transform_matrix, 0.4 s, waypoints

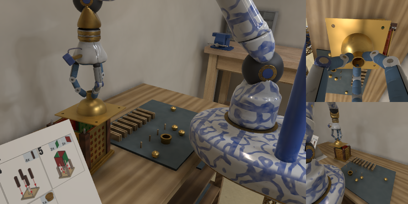R 460 277 252, -2 0 -100, 93 -36 -1, 21, tips 0 -16 145, 17 11 146, -16 9 146. Base. Camera -58 820 542, 46 -80 -39, -85 -52 6
matrix: 0.361 0.932 -0.015 0.460 0.932 -0.362 -0.004 0.277 -0.010 -0.013 -1.000 0.252; gripper: 0.021; thumb: 0.000 -0.016 0.145; index: 0.017 0.011 0.146; middle: -0.016 0.009 0.146
base: 0.000 0.000 0.000

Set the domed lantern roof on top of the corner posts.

matrix: 0.361 0.932 -0.010 0.462 0.932 -0.361 0.002 0.284 -0.001 -0.010 -1.000 0.232; gripper: 0.007; thumb: 0.000 0.006 0.132; index: -0.014 -0.006 0.124; middle: 0.016 -0.005 0.123
